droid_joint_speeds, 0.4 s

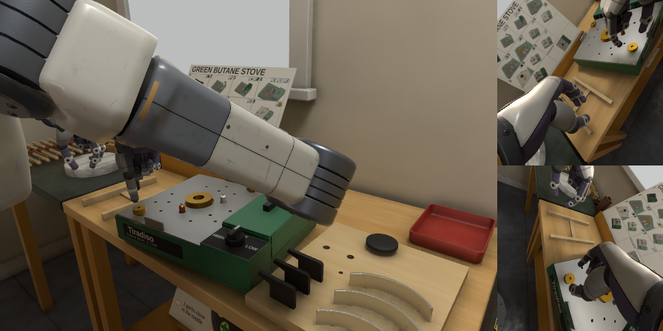R joints 50 35 -72 137 32 -85 52, 377 -19 902, 0 0 -100, 80 59 0, 24, tips 15 20 125, 15 75 126, 6 43 77, -10 40 66, -21 39 60. L joints 89 70 -105 131 64 -44 25, 431 185 918, -1 0 -100, -71 70 0, 24, tips 15 -28 124, 24 -67 125, 6 -67 125, -10 -40 66, -22 -39 60. Torso joints 689. Base. Camera -119 -509 1186, 85 40 -34, 41 -91 -3

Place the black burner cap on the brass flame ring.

[0.00, 0.00, 0.00, 0.00, 0.00, 0.00, 0.00, 0.00, 0.002, -0.063, -0.008, 0.017, 0.061, -0.007, 0.002, 0.141, 0.099, 0.000, 0.000, 0.000, 0.000, 0.000, 0.000, 0.00, 0.00, 0.00, 0.00, 0.00, 0.00, 0.00, 0.75, 0.000, 0.000, 0.000, 0.000, 0.000, 0.000, 0.000, 0.000, 0.000, 0.000, 0.000, 0.000, 0.000, 0.000, 0.000, 0.000, 0.000, 0.000, 0.000]
